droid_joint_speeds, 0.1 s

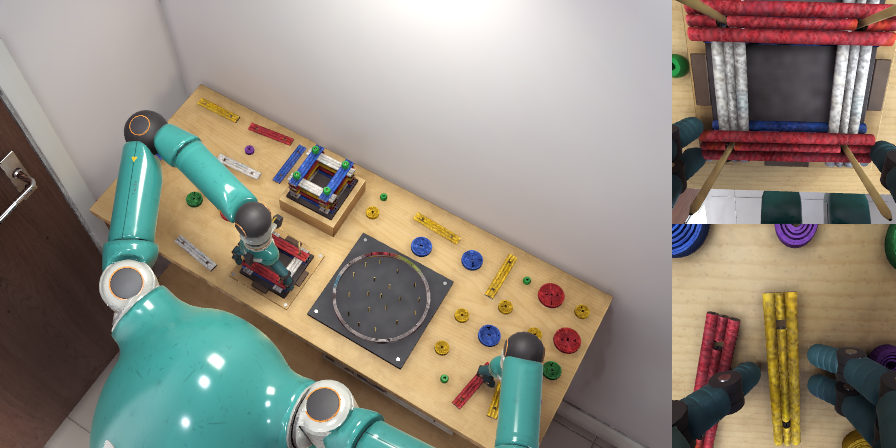R joints 119 121 -97 117 101 -78 101, 383 -473 17, 1 0 -100, 15 -99 0, 32, tips 0 -25 146, 12 24 147, -12 24 146. L joints 126 63 -76 138 -76 84 12, 327 97 48, 0 1 -100, -1 -100 -1, 114, tips 0 69 145, 12 -63 146, -12 -63 147. Torso joints 343. Base. Camera -187 -463 1612, 39 27 -88, 54 -84 -2

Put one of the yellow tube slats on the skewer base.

[0.00, 0.00, 0.00, 0.00, 0.00, 0.00, 0.00, 0.75, 0.000, 0.000, 0.000, 0.000, 0.000, 0.000, 0.000, 0.000, 0.000, 0.00, 0.00, 0.00, 0.00, 0.00, 0.00, 0.00, 0.21, 0.000, 0.000, 0.000, 0.000, 0.000, 0.000, 0.000, 0.000, 0.000, 0.000, 0.000, 0.000, 0.00]
